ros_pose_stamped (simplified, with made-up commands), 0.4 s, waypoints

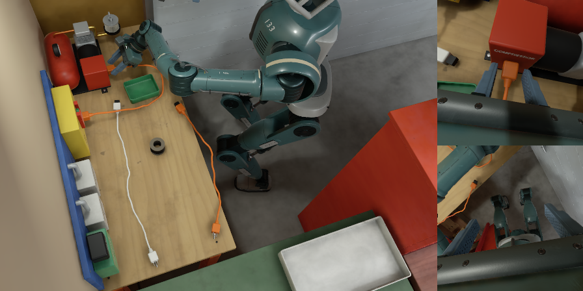R 351 -34 1180, 0 0 -100, 0 -100 0, 110. L 634 60 825, 64 31 -71, 42 -91 -1, 41. Base. Camera 290 951 2099, -5 -44 -90, -99 -9 10
right_pose: {position: {x: 0.3511, y: -0.0337, z: 1.1796}, orientation: {x: -1.000, y: 0.001, z: 0.000, w: 0.000}}
right_gripper: {position: 0.1100}
left_pose: {position: {x: 0.6339, y: 0.0598, z: 0.8250}, orientation: {x: -0.902, y: -0.197, z: -0.373, w: 0.088}}
left_gripper: {position: 0.0413}
base: {forward: 0.0000, left: 0.0000, turn_left: 0.000}

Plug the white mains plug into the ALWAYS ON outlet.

right_pose: {position: {x: 0.3510, y: -0.0337, z: 1.1796}, orientation: {x: -1.000, y: 0.001, z: 0.000, w: 0.000}}
left_pose: {position: {x: 0.5422, y: 0.0142, z: 0.9438}, orientation: {x: -0.902, y: -0.197, z: -0.373, w: 0.087}}
base: {forward: 0.0001, left: 0.0001, turn_left: 0.000}
